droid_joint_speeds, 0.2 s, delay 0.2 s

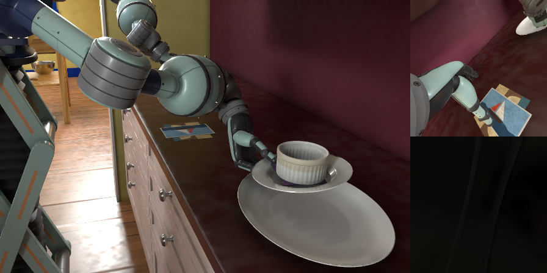R joints 53 47 -74 92 20 -102 -71, 548 -455 80, 37 -93 -6, -11 2 -99, 0, tips 15 40 125, 19 54 125, 2 54 125, -12 51 120. L joints 90 28 -115 119 24 -60 93, 505 7 108, 17 -7 -98, -89 41 -18, 96, tips 15 12 123, 21 -106 124, 4 -107 125, -13 -107 122. Torso joints 497. Camera 213 -1112 386, 28 90 -33, 96 -29 0

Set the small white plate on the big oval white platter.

[0.04, -0.10, 0.02, -0.21, 0.02, -0.05, 0.00, 1.00, 0.000, 0.000, 0.000, 0.000, 0.000, 0.000, 0.000, 0.000, 0.000, 0.000, 0.000, 0.000, 0.00, 0.00, 0.00, 0.00, 0.00, 0.00, 0.00, 0.00, 0.000, 0.000, 0.000, 0.000, 0.000, 0.000, 0.000, 0.000, 0.000, 0.000, 0.000, 0.000, 0.000]
